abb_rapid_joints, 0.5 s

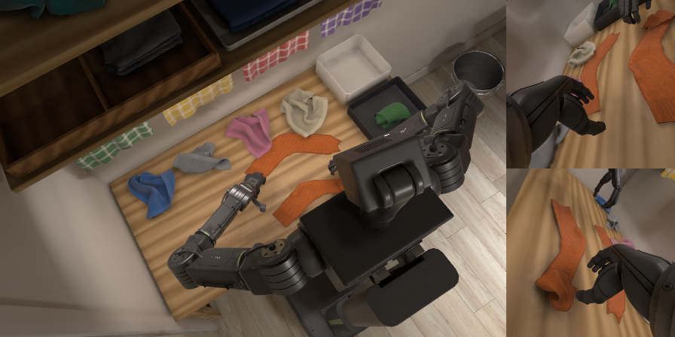R joints 48 57 -117 103 -36 -15 90, 317 -185 860, 4 5 -100, 58 81 7, 46, tips 12 10 104, 18 69 105, 3 68 105, -11 69 102, -23 71 92. L joints 41 46 -87 99 39 -28 15, 414 112 900, 1 0 -100, -59 81 -1, 45, tips 13 -10 104, 18 -68 105, 4 -68 105, -11 -69 102, -23 -71 92. Torso joints 935. Base. Camera -42 253 2288, 36 -11 -93, -51 -85 -10
T_ROB_R: MoveAbsJ [48.3,56.8,-116.9,102.8,-36.5,-14.8,90.2], vmax, fine, tool0;
T_ROB_R: g_MoveTo 45.8;
T_ROB_R: Set_thumb [12.4,10.1,104.3];
T_ROB_R: Set_index [17.7,68.5,105.1];
T_ROB_R: Set_middle [3.4,68.4,105.4];
T_ROB_R: Set_ring [-10.5,68.9,102.3];
T_ROB_R: Set_little [-22.9,70.7,91.9];
T_ROB_L: MoveAbsJ [40.9,46.2,-87.4,98.6,38.8,-27.6,14.6], vmax, fine, tool0;
T_ROB_L: g_MoveTo 45.4;
T_ROB_L: Set_thumb [12.7,-10.3,104.5];
T_ROB_L: Set_index [17.7,-68.1,105.4];
T_ROB_L: Set_middle [3.5,-68.4,105.1];
T_ROB_L: Set_ring [-10.9,-68.7,101.9];
T_ROB_L: Set_little [-23.2,-70.8,91.8];
Set_torso [935.2];
Set_base [0.0,0.0,0.0];

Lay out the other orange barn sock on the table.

T_ROB_R: MoveAbsJ [60.1,52.1,-122.0,93.7,-25.6,-6.1,88.6], vmax, fine, tool0;
T_ROB_R: Set_thumb [12.5,9.8,104.3];
T_ROB_R: Set_index [17.7,68.7,105.1];
T_ROB_R: Set_middle [3.5,68.5,105.4];
T_ROB_R: Set_ring [-10.5,69.1,102.3];
T_ROB_R: Set_little [-22.8,70.7,91.9];
T_ROB_L: MoveAbsJ [53.8,33.2,-101.1,78.8,67.8,-18.5,-8.6], vmax, fine, tool0;
T_ROB_L: g_MoveTo 45.1;
T_ROB_L: Set_thumb [12.8,-10.8,104.5];
T_ROB_L: Set_index [17.7,-67.7,105.4];
T_ROB_L: Set_middle [3.6,-68.5,105.1];
T_ROB_L: Set_ring [-10.9,-68.9,101.9];
T_ROB_L: Set_little [-23.3,-70.1,91.8];
Set_base [0.0,-0.2,0.0];
